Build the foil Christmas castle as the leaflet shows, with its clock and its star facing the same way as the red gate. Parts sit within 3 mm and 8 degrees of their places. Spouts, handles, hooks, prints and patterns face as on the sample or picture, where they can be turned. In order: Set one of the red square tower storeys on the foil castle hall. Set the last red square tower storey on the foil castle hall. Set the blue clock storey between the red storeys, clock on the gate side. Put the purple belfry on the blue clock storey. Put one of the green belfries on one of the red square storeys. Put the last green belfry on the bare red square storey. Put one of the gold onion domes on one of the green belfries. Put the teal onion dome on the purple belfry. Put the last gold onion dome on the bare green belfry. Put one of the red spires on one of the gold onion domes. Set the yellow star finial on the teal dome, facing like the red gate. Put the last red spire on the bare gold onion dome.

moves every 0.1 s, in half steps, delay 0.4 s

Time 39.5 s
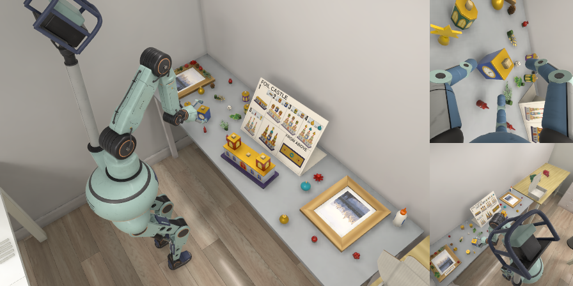C549 R444847608542557571589459481094t500445646i548527646m452528646e418724558

R504502505t500512500i490495500m510494500
R506508512t500505500i494497500m506496500
R511516520t500503500i497498500m503498500
R515524527t500504500i496497500m504498500
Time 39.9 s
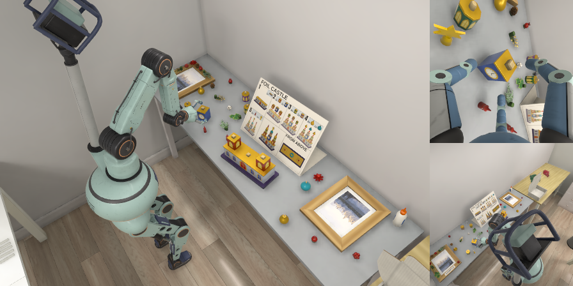C549 R443848608541557571589459481094t500445646i548527646m452528646e418725558

R519526533t500508500i491495499m509495499
R517526531t500504500i496498500m504498500
R513518524t500506499i493496499m507496499
R508512513t500499500i502501500m498501500
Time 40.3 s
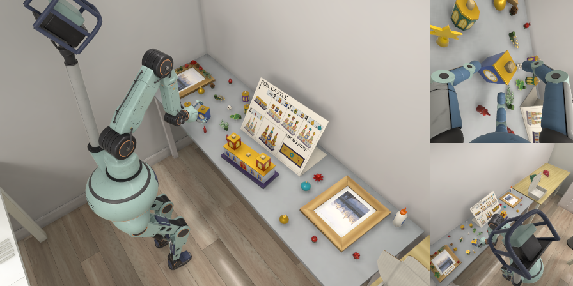C549 R445850611541557571589459481081t500451646i542524647m458524646e419728561

R504504505
Ri503502501m497502501
hold
hold
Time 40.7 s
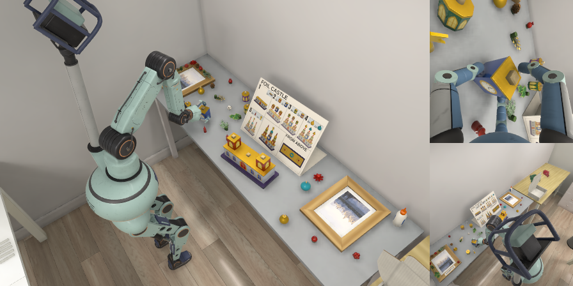C549 R448855617541557571589459481065t500459646i535520646m465520646e420733563

Rt500505500i496497500m504498500
hold
Rt500505500i495497500m504497500
Rt500505500i495498500m504497500
Rt500505500i495498500m504497500
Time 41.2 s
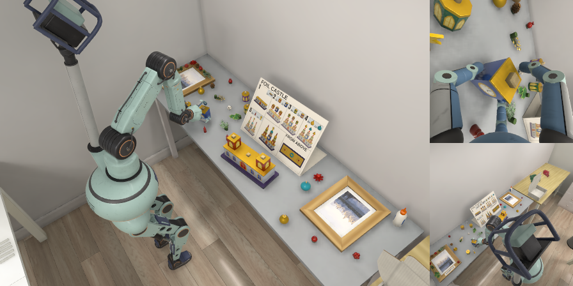C549 R449855617541557571589459481069t500457646i537521647m463521647e420733563

Rt500499500i495497500m501500500
Rt500503499i496497499m505497499
Rt500510497i488493496m513492496
Rt500518495i480489492m521488492
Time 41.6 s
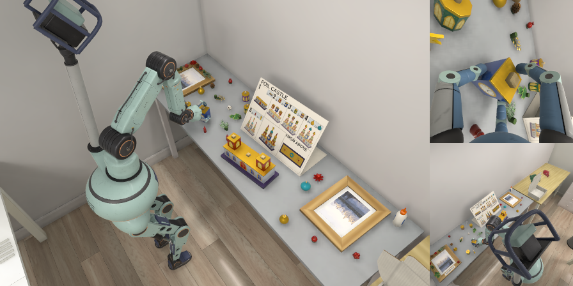C549 R448855617541557571589459481059t500463647i532518647m467519647e420733563

Rt500519494i478488491m523487491
Rm522486491
Rt500517495
hold
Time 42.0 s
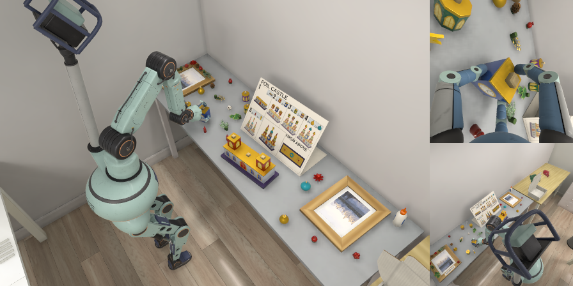C549 R448855617541557571589459481054t500464646i529517646m469519646e420733563

Rm522485491
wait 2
R500496500
R500486500
R503468500
R508452496
R525434486500502500500
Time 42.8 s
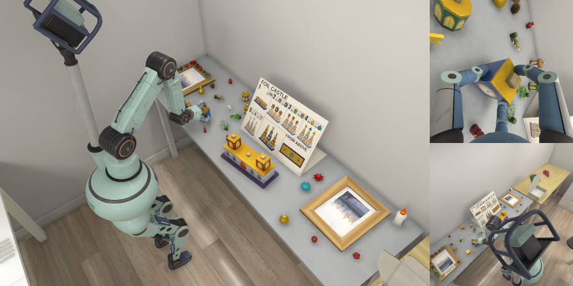C549 R448855617541557571589459481053t500465646i529517646m469519646e420732563

R544420472501504498500i481489492m521485491
R557416464501504498500
R562422460503506500500
R566426458503508500500
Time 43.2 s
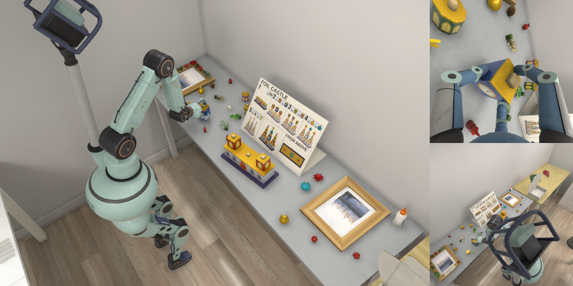C549 R450847617541558571589459481053t500465646i528517646m469518646e418723557

R568430455502508497500
R569438446502508497500
R571446437502510497500
R569458429501508498500
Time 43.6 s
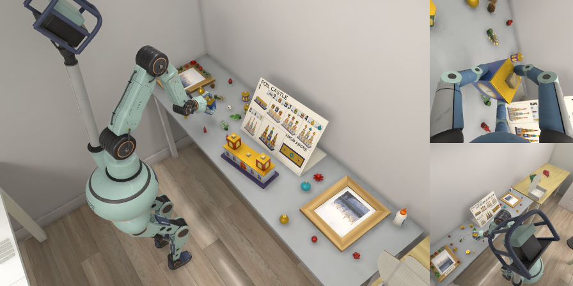C549 R462830609544556570588459477053t500465646i528517646m468518646e416711542

R568466423501508498500
R565476421502508497500
R564482415502510497500
R563488412501510498500
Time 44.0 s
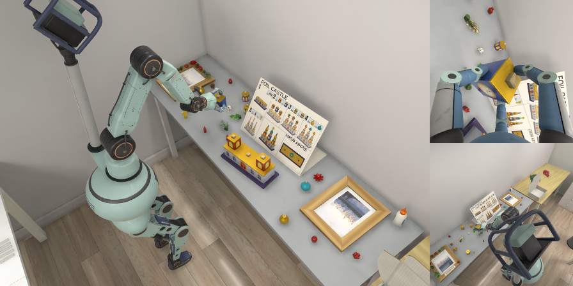C549 R478817596549554568586458471053t500465646i528517646m468518646e415704531

R562492411502508497500i481488492m521484491
R557498411502508497500
R557502408501508498500
R553504406501508498500
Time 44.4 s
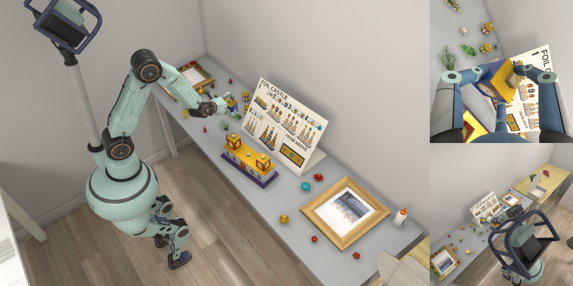C549 R492812578554553566583457465053t500465646i528517646m468518646e418703522

R549506405502510497500
R538512407502510497500
R525520408501508498500
R501532418501506498500
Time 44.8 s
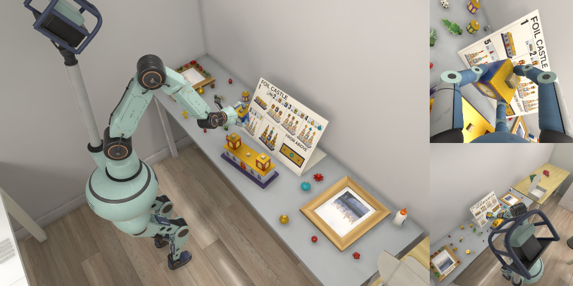C549 R505811558558551563581457460053t500464646i528516646m468517646e424706514

R478542434501506498500
R473552455
R478554472i483488492
R488540486
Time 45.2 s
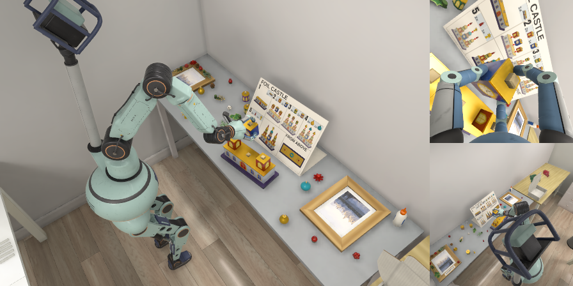C549 R513815538563549561578456455053t500464646i528516646m468517646e430710505

R495522497
R500510500
hold
hold
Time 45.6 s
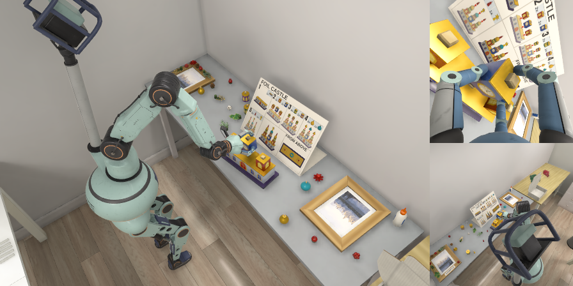C549 R508826529564548559576456453053t500464646i528516646m468517646e436716501

hold
R500504500493498507500
R503508500487494515500
R503508500489494512500
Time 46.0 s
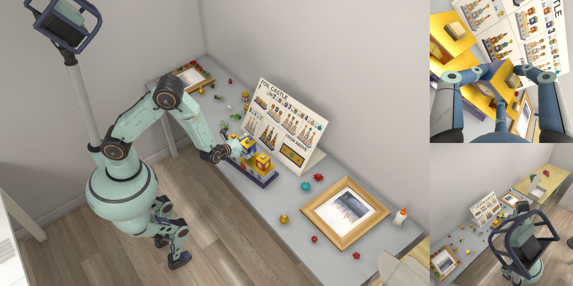C549 R508828528564548559576456453053t500464646i528516646m468517646e437717501

R501506498
R498506499
R500506500
R500510500
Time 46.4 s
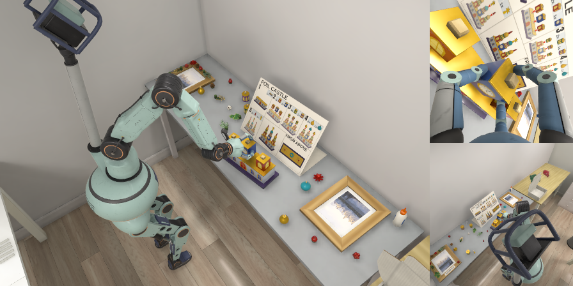C549 R508829528559556558581458458053t500464646i528516646m468517646e436715502

R500512500t499519494i484488493m522485491
R500514500
R500518500t499518494
R500520500
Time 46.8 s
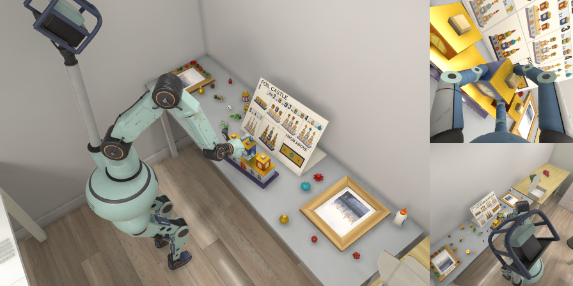C549 R508831528559557558581458459053t500464646i528516646m468517646e437716502

R500520500
R503518500i481489492m519482491
hold
hold
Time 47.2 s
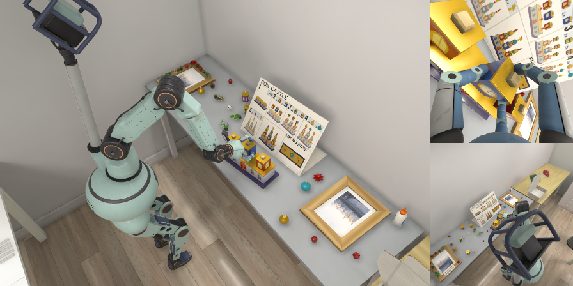C549 R508833528559556558581458459053t500465646i530516646m471519646e439718501

R502514494509500501500i480489493m517481492
R502516490518500503500
R504514491
Rt500517495i477489491m519486492
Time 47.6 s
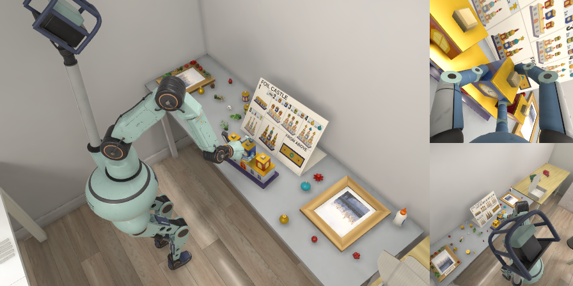C549 R508834528559556558581459458054t500465646i531516646m471520646e439719501

R502512497500502500500
hold
hold
R501504498t500513496i481492493m513489495
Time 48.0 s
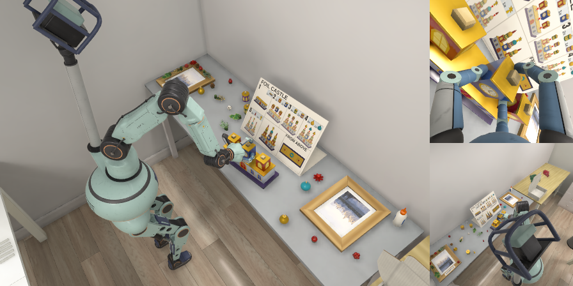C549 R508835528558552563581463455054t500465646i532515647m473520645e441721499

R500500500t500504499i493497498m505496499
R499500502t500499500i501501500m499500500
R500500500t500497500i503502500m498501500
R500498500t500495500i505502500m497502500
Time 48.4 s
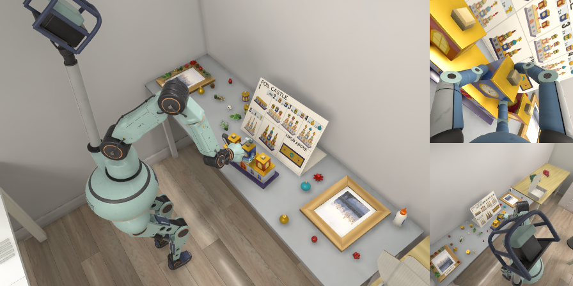C549 R508835528558552563581463455053t500465646i532515647m473521645e441721499

R497494498t500485501i512508500m486505501
R493484493t500487501i510508500m486504501
R488472489t500493500i506506499m490502500
R480452484i501503500m496500500
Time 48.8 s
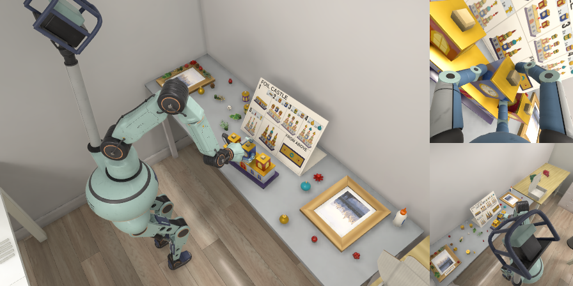C549 R508834528559552562581463455060t500461646i535517647m470522646e441721499

R471434482i500501500
R471430504500502500500
R473436535500504500500
R479448568500508500500
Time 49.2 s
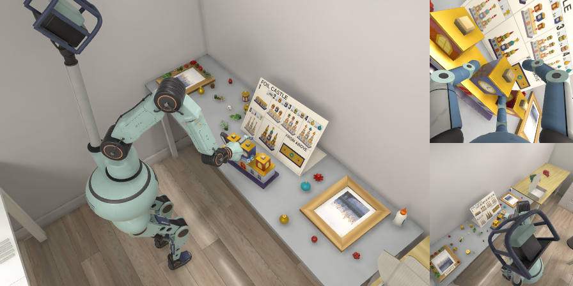C549 R505828525559552562581463455084t500450646i544524646m457526646e436715498

R486460590498510499500
R491470604498512499500
R495478606498514499500
R495484609497514500500
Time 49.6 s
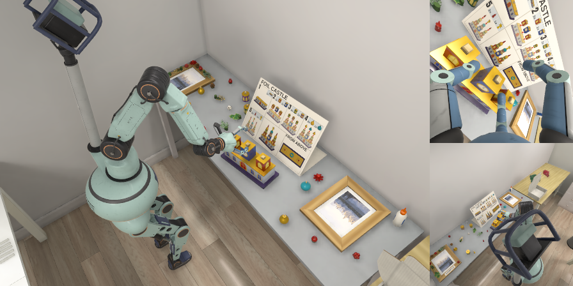C549 R499814532561552560579463452084t500450646i544525647m457526646e423704504

R493488608497514500500
R493492608500514500500
R495492606500514500500
R495496601500512500500
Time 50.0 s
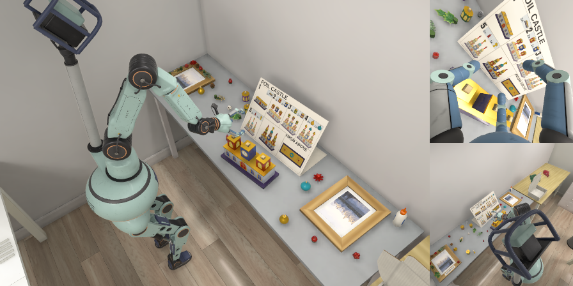C549 R498809554567553553574462445084t500450646i544525647m457526646e414700516

R495498599498512499500
R494502593497512500500
R494506593499512502500
R496516597500512500500
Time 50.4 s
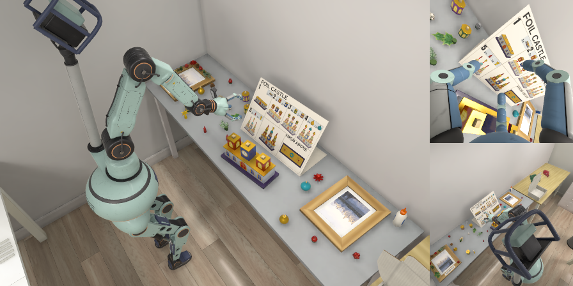C549 R496807578572553545568461438084t500450646i544525647m457526647e410701526

R498524598500514500500
R498536598500514500500
R496546597500514500500
R495556591498514499500
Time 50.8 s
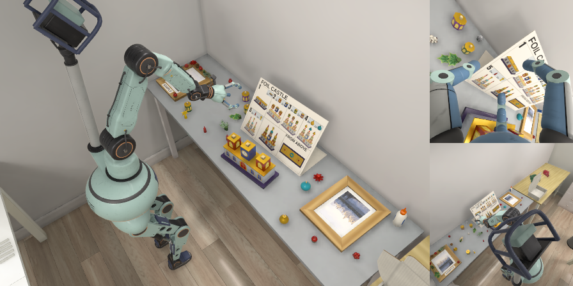C549 R495809598575554537562460432084t500450646i544525647m457526647e411705538

R496564587498514499500
R495570581499514502500
R497576578499514502500
R499580575500514500500
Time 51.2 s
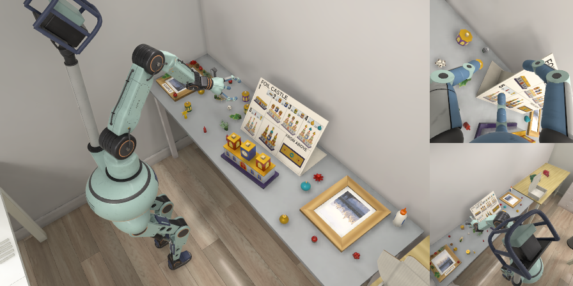C549 R494819619579555528554459426084t500450646i544525647m457526647e413718555

R503580573500514500500
R508578569500510500500
R514576561498506499500
R519558543501504498500
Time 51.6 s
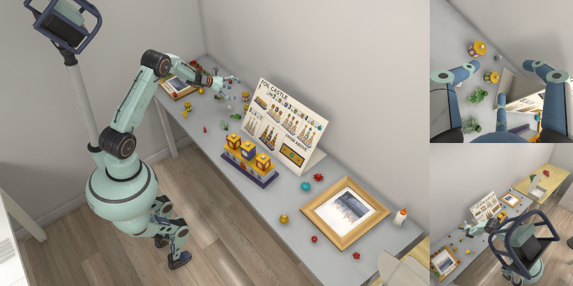C549 R493835636581556518546459421084t500450646i544525647m457526647e414738571

R523536523
R520518509
R513510502
R506502502
